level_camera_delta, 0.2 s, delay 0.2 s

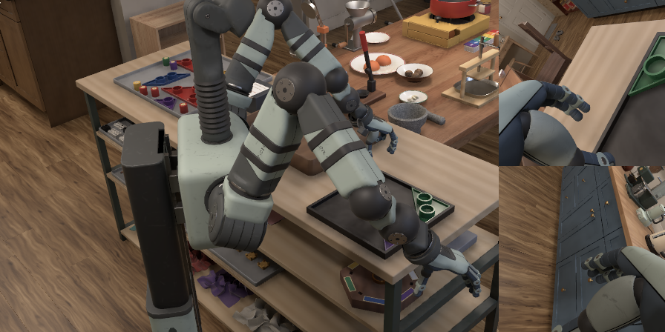R 287 834 859, 0 100 0, 99 0 10, 81, tips 13 -10 103, 18 89 104, 3 90 105, -11 90 102. L 280 906 1468, 0 100 -2, -93 0 -36, 50, tips 12 -8 104, 20 -70 105, 5 -70 105, -9 -34 55. Base. Camera 1039, -5 53 85, 100 9 0

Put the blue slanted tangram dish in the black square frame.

R500500500 L481497600501485501501t500500500i500500500m500500500r500500500
